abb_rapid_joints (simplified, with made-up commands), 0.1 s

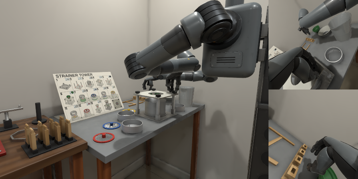R joints 22 44 -22 85 20 -47 37, 698 -375 106, 24 -4 -97, 96 -12 24, 38, tips 16 20 123, 26 74 125, 6 74 125, -13 40 66. L joints 60 23 -84 129 23 -94 84, 347 -131 159, 0 5 -100, -88 47 2, 23, tips 17 -27 124, 25 -67 125, 6 -66 124, -13 -40 66. Torso joints 673. Base. Camera -35 775 312, 60 -79 -15, -80 -61 0
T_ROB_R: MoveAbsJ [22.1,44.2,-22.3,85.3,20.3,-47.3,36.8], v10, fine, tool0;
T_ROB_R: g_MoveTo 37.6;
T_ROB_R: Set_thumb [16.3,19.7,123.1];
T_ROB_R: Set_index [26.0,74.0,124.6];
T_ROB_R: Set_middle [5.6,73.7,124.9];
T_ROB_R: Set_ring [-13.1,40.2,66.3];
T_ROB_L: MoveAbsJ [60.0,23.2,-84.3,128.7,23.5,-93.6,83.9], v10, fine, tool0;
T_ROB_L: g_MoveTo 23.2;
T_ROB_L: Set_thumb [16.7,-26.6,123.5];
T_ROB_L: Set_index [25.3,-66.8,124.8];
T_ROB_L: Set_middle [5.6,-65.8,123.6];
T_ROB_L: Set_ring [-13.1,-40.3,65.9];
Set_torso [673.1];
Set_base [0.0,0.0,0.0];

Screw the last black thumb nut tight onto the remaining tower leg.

T_ROB_R: MoveAbsJ [22.2,44.2,-22.3,85.2,20.4,-47.3,36.7], v10, fine, tool0;
T_ROB_R: g_MoveTo 37.4;
T_ROB_R: Set_thumb [16.4,19.3,123.4];
T_ROB_R: Set_index [25.9,74.1,124.6];
T_ROB_R: Set_middle [5.6,73.6,124.9];
T_ROB_R: Set_ring [-13.3,40.2,66.4];
T_ROB_L: MoveAbsJ [61.4,30.8,-83.4,130.9,29.3,-76.4,64.8], v400, fine, tool0;
T_ROB_L: g_MoveTo 7.0;
T_ROB_L: Set_thumb [18.7,-43.6,118.6];
T_ROB_L: Set_index [24.3,-57.5,122.1];
T_ROB_L: Set_middle [5.6,-61.1,121.4];
T_ROB_L: Set_ring [-13.1,-40.3,63.1];
